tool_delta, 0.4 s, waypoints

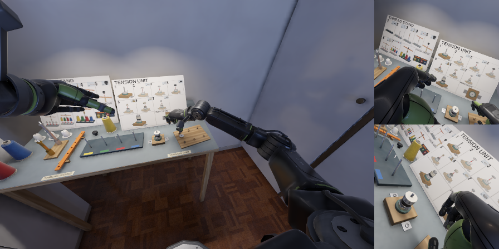R -74 435 508, -21 96 17, -77 -26 59, 25, tips 16 19 106, 16 75 107, 7 43 74, -10 41 66, -21 39 60. L -236 172 301, 52 66 54, 74 -4 -67, 96, tips 15 12 123, 21 -106 124, 4 -106 125, -13 -107 122, -28 -104 102. Camera 522, 0 63 77, 100 0 0

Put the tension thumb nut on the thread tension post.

R471461533529503489500t500500500i500500500m500500499r500500500l500500500 L500500500
